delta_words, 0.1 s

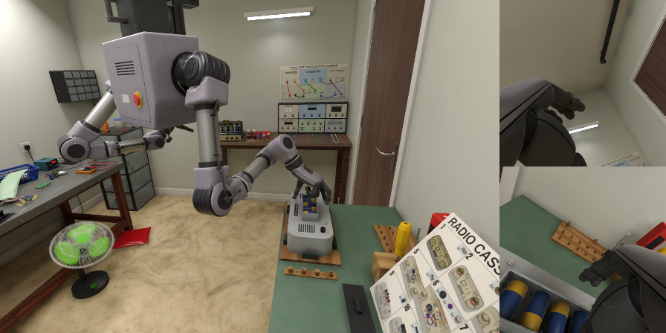R 206 442 818, 1 100 0, 94 -1 -34, 96, tips 15 -11 123, 25 100 126, 5 105 125, -11 40 66, -27 38 59. L -304 209 1268, 75 16 64, -8 98 -16, 96, tips 15 12 123, 26 -105 124, 5 -106 125, -16 -106 122, -40 -102 103. Base. Camera 590, -1 35 94, 100 4 0

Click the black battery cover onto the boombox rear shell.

R right 8 up 4 near 27 cw 2 close 15t500510501i499494499m500487500r500500499l500500500 L right 0i500500500m500500500 B500500500
